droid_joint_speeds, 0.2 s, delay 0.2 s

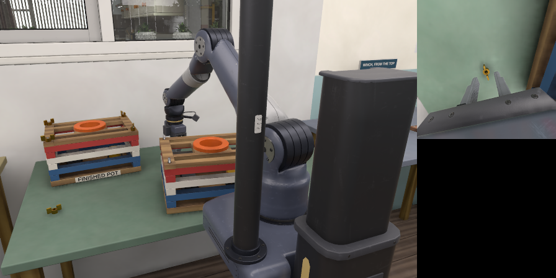R joints -12 60 62 0 59 -87, 616 123 60, -1 0 -100, -99 -15 1, 37. Torso joints 499. Base. Camera -546 417 549, 88 -33 -34, -35 -94 0

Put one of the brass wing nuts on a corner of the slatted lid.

[-0.01, 0.13, -0.01, 0.00, -0.12, 0.01, 0.67, 0.000, 0.000, 0.000, 0.00]
